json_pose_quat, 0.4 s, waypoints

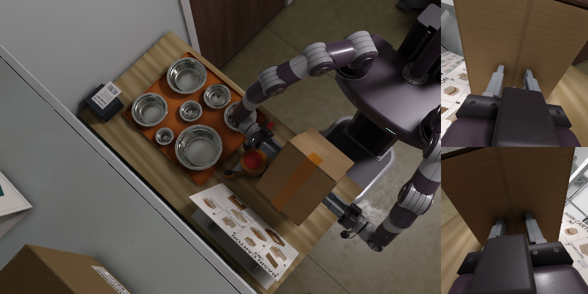R 454 -174 1016, 1 100 2, 72 -2 69, 45. L 455 70 1016, 2 -100 1, -72 -2 -70, 45. Base. Camera 880 79 2649, -17 -26 -95, -70 71 -7
{"right": {"position": [0.454, -0.174, 1.016], "rotation": [0.278, -0.276, -0.642, -0.659], "gripper": 0.045}, "left": {"position": [0.455, 0.070, 1.016], "rotation": [0.270, 0.280, -0.646, 0.657], "gripper": 0.045}, "base": [0.000, 0.000, 0.000]}

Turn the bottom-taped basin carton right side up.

{"right": {"position": [0.452, -0.166, 1.017], "rotation": [0.383, -0.369, -0.599, -0.599]}, "left": {"position": [0.453, 0.064, 1.016], "rotation": [0.373, 0.375, -0.598, 0.602]}}
